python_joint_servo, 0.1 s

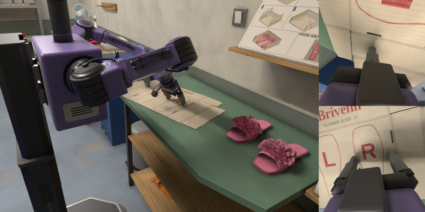R joints 104 5 59 88 -92 -60 97, 564 58 840, 50 12 -86, 24 -97 0, 94. L joints 112 59 51 101 -72 -73 -15, 541 331 837, 19 5 -98, -95 -23 -20, 0. Torso joints 698. Base. Camera -77 -839 1335, 46 77 -44, 86 -51 2
right.servo_j([1.815, 0.096, 1.031, 1.542, -1.610, -1.045, 1.690])
right.gripper.move(0.094)
left.servo_j([1.954, 1.029, 0.888, 1.762, -1.261, -1.269, -0.261])
left.gripper.move(0.000)
torso.move(0.698)
base.move(0.000, 0.000, 0.000)

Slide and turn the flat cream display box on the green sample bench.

right.servo_j([1.871, 0.138, 0.988, 1.697, -1.632, -1.085, 1.868])
left.servo_j([1.956, 1.022, 0.883, 1.820, -1.276, -1.258, -0.269])
